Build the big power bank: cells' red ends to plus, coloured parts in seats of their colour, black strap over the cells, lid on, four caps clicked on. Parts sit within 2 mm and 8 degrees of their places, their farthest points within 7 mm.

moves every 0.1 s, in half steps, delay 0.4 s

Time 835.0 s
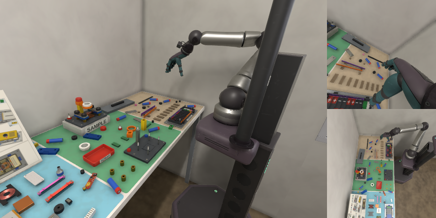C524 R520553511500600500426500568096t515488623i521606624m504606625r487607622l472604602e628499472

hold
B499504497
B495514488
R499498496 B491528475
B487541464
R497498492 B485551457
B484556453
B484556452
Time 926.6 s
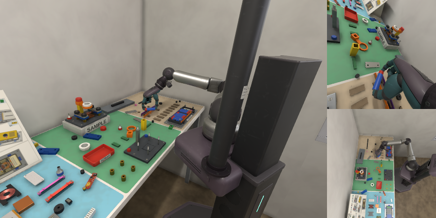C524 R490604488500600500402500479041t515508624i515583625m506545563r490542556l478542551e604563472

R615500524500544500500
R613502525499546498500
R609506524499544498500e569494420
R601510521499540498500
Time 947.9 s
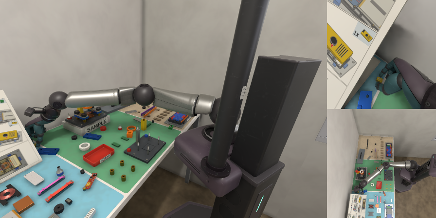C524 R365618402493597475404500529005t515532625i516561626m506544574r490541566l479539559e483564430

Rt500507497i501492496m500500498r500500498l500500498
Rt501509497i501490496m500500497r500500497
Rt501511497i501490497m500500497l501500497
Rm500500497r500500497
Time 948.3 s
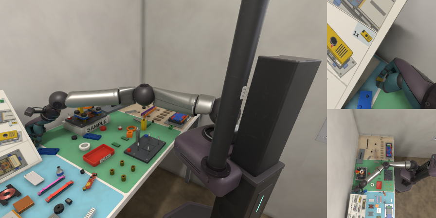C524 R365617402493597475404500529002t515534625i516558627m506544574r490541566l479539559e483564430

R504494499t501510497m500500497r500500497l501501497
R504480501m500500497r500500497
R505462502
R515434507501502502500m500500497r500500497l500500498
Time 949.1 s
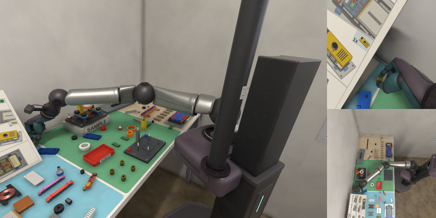C524 R366612403493597475404500529001t515535624i516557626m506544567r490540559l479540554e484561432

R611464564500502500500e590466606
R618482566500504500500m500501499r500501499l500501499e596476601
R618492568e602482593
R620496567499502498500e605484583
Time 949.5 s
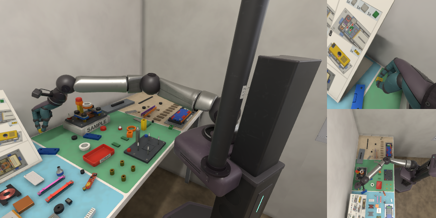C524 R378598410492597476405500531001t515535624i516557626m506544564r490541557l479541552e493551446

R618500568499502498500e608490576
R618500568499502498500e614488567
R618500568499504498500e615490558
R620498567e621494552
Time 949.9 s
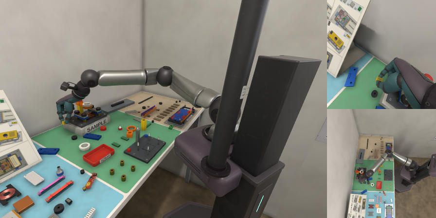C524 R398596422491597476406499533001t515535624i516557626m506545563r490542556l478542551e511547463

R618498568500502500500e623500545
R618498568500502500500e626502537
R618500568e627506528
R618498566499504498500e628506519
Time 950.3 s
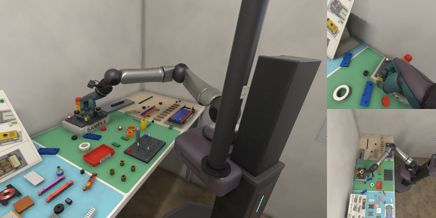C524 R418596434491597476406500535001t515535624i516557626m506545563r490542556l478542551e532545474

R618498566e629508510
R618498566499504498500e633512503
R618498566e632516495
R616500568500502500500e633520486
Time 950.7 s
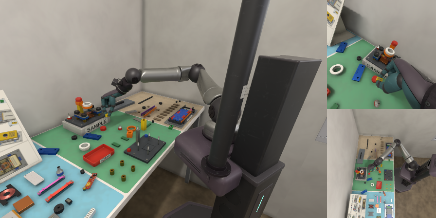C524 R439596446490597476407499537001t515535624i516557626m506545563r490542556l478542551e555546480

R616498568500502500500e628522477
R616500567500504500500e627526469
R616500567e622530462
R616498567499504498500e614532456
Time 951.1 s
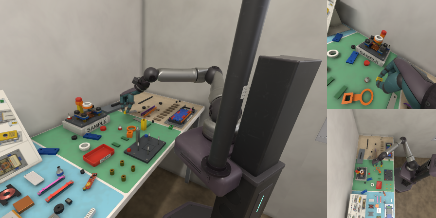C524 R460596458490597476408500539001t515535624i516557626m506545563r490542556l478542551e578548480

R618498566e607534450
R616498567e602534446
R616500567500502500500e592536443
R616500567500504500500e583534440
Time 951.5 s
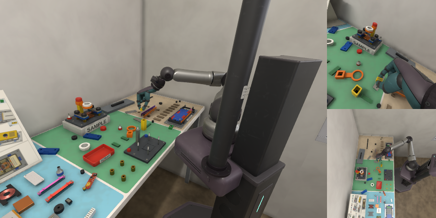C524 R480596470489597477409500541001t515535624i516557626m506545563r490542556l478542551e601553473

R615500565e572530442
R615500565499504498500e563534445
R616496567e556526448
R616500567500504500500e549530448
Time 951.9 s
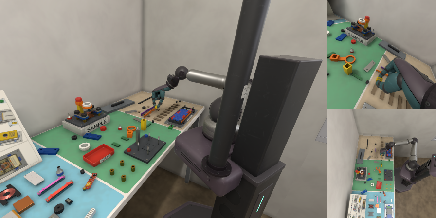C524 R501596482489597477409500542001t515535624i516557626m506545563r490542556l478542551e618559463

R616498567e541526453
R615502565e531524461
R613506565499502498500e528520464
R611522564499504498500e523522468
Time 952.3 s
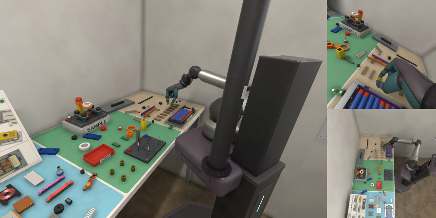C524 R521596494488596477410500544001t515535624i516557626m506545563r490542556l478542551e628565453

R605536560e516526475
R582556545502504499500e511534479
R556568531e505538485
R526564514e502536489
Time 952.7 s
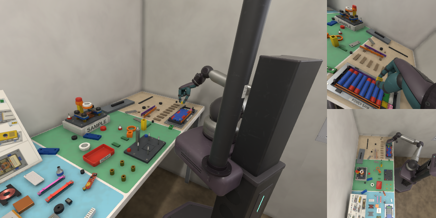C524 R542597506488596477411500546001t515535624i516557626m506545563r490542556l478542551e633569447

R510550505
R502528499
R499512498
R499502498
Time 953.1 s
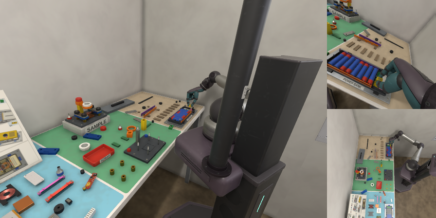C524 R553608513487597477412500547001t515535624i516557626m506545563r490542556l478542551e635576443

hold
hold
hold
hold
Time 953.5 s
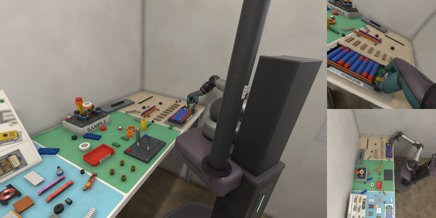C524 R554612513487597477412500548001t515535624i516557626m506545563r490542556l478542551e635578443

R497498497
R496498495
hold
Rt502509497i502489496r500501499
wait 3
R497502499501504502500
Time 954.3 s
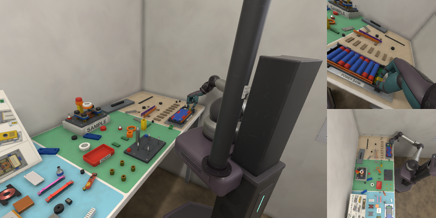C524 R553612513488597478412500548001t515535624i516557626m506545563r490542556l478542551e635578443

R497502499503506503500
R499506496503506503500
R499506498
R499508498
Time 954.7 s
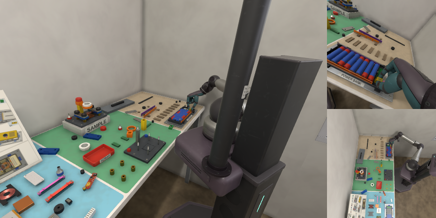C524 R553612513487597478412499548002t516534624i516556626m506545563r490543556l478542551e635578443

R499508498
hold
hold
hold
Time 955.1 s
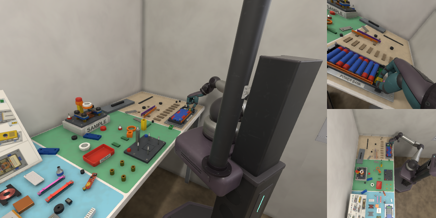C524 R553613513485597479414498550002t516534624i516556626m506545563r490543556l478542551e636579441

R499500498t501505499i501495499
R499502498t500499500i500499500
Rt500498500i500502500
R499500498t500496500i499504500
R497484499502500495500t500493500i499509499m500500502r500499502l500499501
R494472500505500492500t500492500m500501504r500498506l501497503
R481472507516500486500t499493500i499504499m500499504r500499505l501498505e497468514
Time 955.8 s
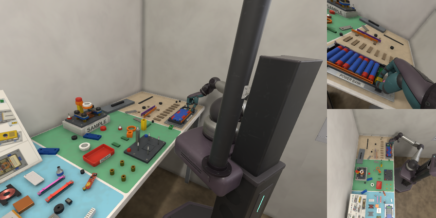C524 R553614513485597479414498550004t516533624i516557626m506545563r490543556l478542551e636579441

R471484515522500485500t499500500m500498507r500499503l500499503e495474515
R475500513519500489500t500503500i500499500m500499506r500500502l500500502e495488510
R488510507m500501504r500500502l500500502e499498503
R496516501t500502500m500500502r500500502e501506497
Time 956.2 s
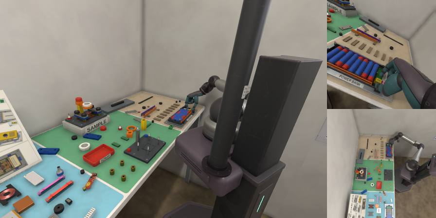C524 R552611514490598483414500550015t515526624i515565625m507545566r490541560l479539554e636575442

R497518499m500500502r500500502l501500502e498510501
R494518500r500500502e497508503
R490516502r500500502l500500502e497508503
R490516502500500500500t501502500e497508503
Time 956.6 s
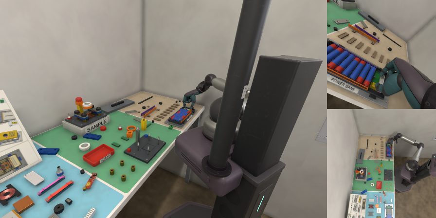C524 R549611516495599491414500550012t515528624i515565625m507544572r490541563l478539557e635574444

Rt501504500r500499501e498510501
Rt501506500
Rr500500501
Rt501508499
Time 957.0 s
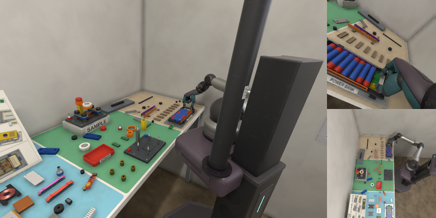C524 R549612517495599491414501550015t515525625i515565625m507544574r490541565l478539559e634573445

R497514499t501509499
R497502497
R492484496t501510498
R481456490t502509498e498484505
R466432483503498501500t501501499e495472510
R438430465t500496500e487462522
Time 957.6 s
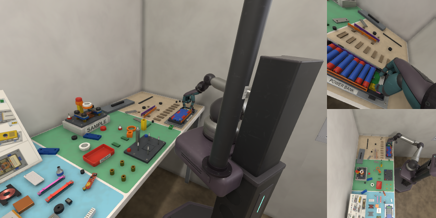C524 R549612517496599490414501550014t515525625i515565625m507544574r490540566l478539559e634573445

R411442449502496499500t499495501e482456528
R391460435t499496501e474458535
R385474429502496499500e468464539
R385488423e464468541
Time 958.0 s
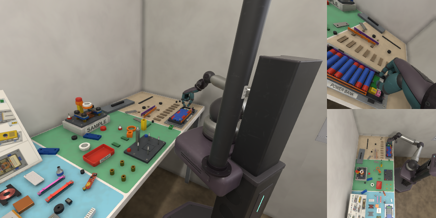C524 R545604515495600491413500550006t516534623i515565625m507544574r490540566l478539559e633568447

R386496420502496499500e455468546
R389498417e452464545
R390498414503496501500e443466548
R395500410e437468549
